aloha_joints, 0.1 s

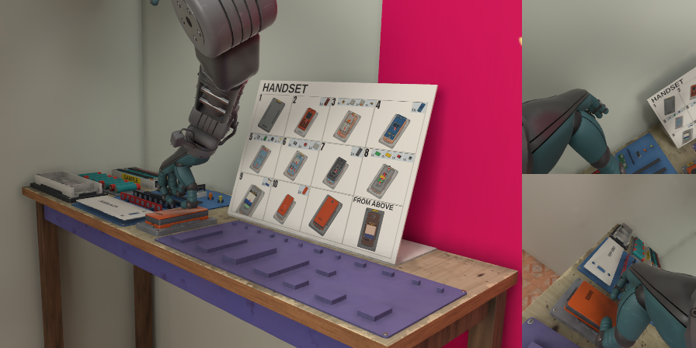R joints 4 54 -58 113 61 -39 -53, 256 -131 34, 5 1 -100, 0 100 1, 19, tips 17 23 107, 17 70 108, 6 44 74, -10 40 65. L joints 102 19 -88 133 68 -101 111, 340 -21 446, 0 0 -100, -100 0 0, 96, tips 15 12 123, 21 -106 124, 4 -106 125, -13 -107 122. Torso joints 561. Base. Camera -343 -997 296, 68 71 -18, 73 -69 2
[1.775, 0.340, -1.542, 2.330, 1.182, -1.766, 1.945, 1.00, 0.015, 0.012, 0.123, 0.021, -0.106, 0.124, 0.004, -0.106, 0.125, -0.013, -0.107, 0.122, 0.069, 0.936, -1.005, 1.972, 1.067, -0.679, -0.931, 0.20, 0.017, 0.023, 0.107, 0.017, 0.070, 0.108, 0.006, 0.044, 0.074, -0.010, 0.040, 0.065, 0.561, 0.000, 0.000, 0.000]

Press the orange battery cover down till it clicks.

[1.775, 0.340, -1.541, 2.329, 1.182, -1.766, 1.945, 1.00, 0.015, 0.012, 0.123, 0.021, -0.106, 0.124, 0.004, -0.106, 0.125, -0.013, -0.107, 0.122, 0.075, 0.906, -0.992, 1.928, 1.131, -0.724, -0.967, 0.19, 0.017, 0.023, 0.107, 0.017, 0.069, 0.108, 0.006, 0.044, 0.074, -0.010, 0.040, 0.066, 0.560, 0.000, 0.000, 0.000]
